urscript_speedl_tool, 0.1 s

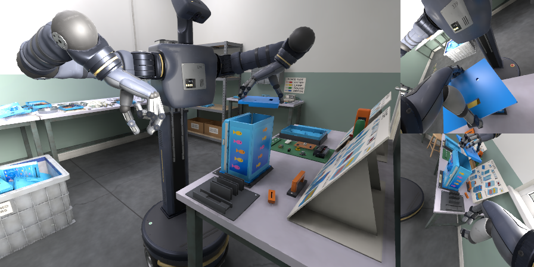R -134 128 459, 0 100 0, 95 0 31, 16, tips 15 32 124, 23 62 125, 6 63 125, -10 40 66, -21 39 59. L 220 106 741, 1 100 3, 93 1 -37, 96, tips 16 21 119, 21 -116 117, 4 -117 120, -12 -118 115, -29 -106 101. Base. Camera 381, 0 30 96, 100 1 0

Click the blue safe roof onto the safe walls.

speedl(in_tool([0.000, 0.000, 0.000, 0.00, 0.00, 0.00]), a=5) # right
rq_move(213) # right
set_thumb([0.000, 0.000, 0.000]) # right
set_index([0.000, 0.000, 0.000]) # right
set_middle([0.000, 0.000, 0.000]) # right
set_ring([0.000, 0.000, 0.000]) # right
set_little([0.000, 0.000, 0.000]) # right
speedl(in_tool([-0.099, -0.078, 0.061, -0.01, 0.00, 0.63]), a=5) # left
rq_move(0) # left
set_thumb([0.000, 0.000, 0.000]) # left
set_index([0.000, 0.000, 0.000]) # left
set_middle([0.000, 0.000, 0.000]) # left
set_ring([0.000, 0.000, 0.000]) # left
set_little([0.000, 0.000, 0.000]) # left
set_base([0.000, 0.000, 0.00])
